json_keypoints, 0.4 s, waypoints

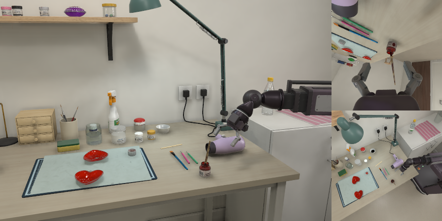R 222 613 114, -9 64 -76, -84 -46 -29, 70. Camera -693 1089 508, 93 -25 -26, -26 -96 0
{"arm": {"points": [232.5, 536.5, 205.7, 259.5, 634.1, 127.2, 184.1, 592.5, 101.1]}}

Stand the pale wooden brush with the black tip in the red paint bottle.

{"arm": {"points": [238.5, 534.0, 205.6, 266.0, 631.6, 127.1, 190.6, 590.1, 100.8]}}
